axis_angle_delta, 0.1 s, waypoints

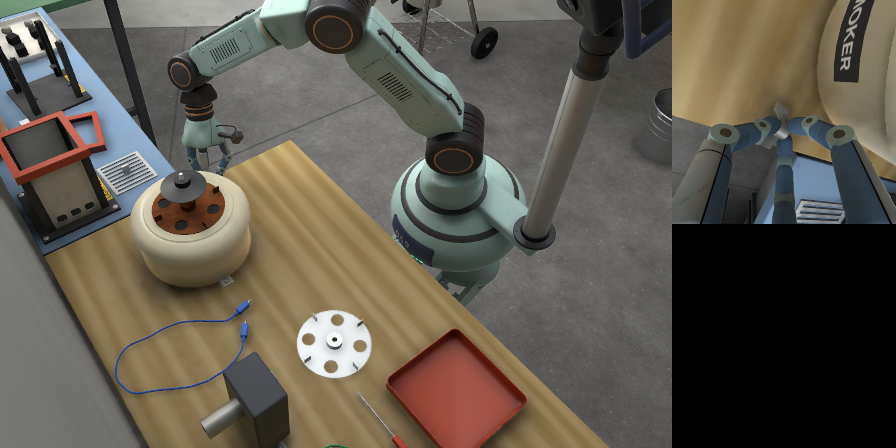R 386 -321 28, 12 29 -95, 99 -5 11, 11, tips 0 -14 146, 11 7 146, -12 8 146. Base. Camera 720 540 955, -41 -49 -77, -80 60 4

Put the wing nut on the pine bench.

position: -1.7 1.0 0.1; rotation: 0.00 0.15 0.99 0.5; gripper: 0.0; thumb: 0.0 0.5 -0.2; index: -0.4 -0.4 -0.2; middle: 0.6 -0.6 -0.3
base: 0.0 0.0 0.0
